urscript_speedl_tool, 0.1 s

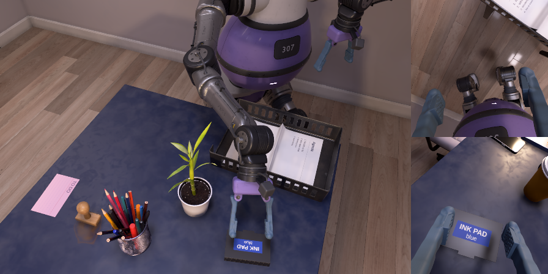R 104 712 351, -2 71 -70, -100 0 4, 66. L 394 603 852, 0 100 0, -92 0 -39, 100. Camera 807, 0 74 67, 100 0 0

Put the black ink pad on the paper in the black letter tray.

speedl(in_tool([-0.055, 0.001, 0.054, 0.00, 0.00, 0.00]), a=5) # right
rq_move(86) # right
speedl(in_tool([-0.001, 0.000, 0.076, 0.00, 0.00, 0.00]), a=5) # left
rq_move(0) # left
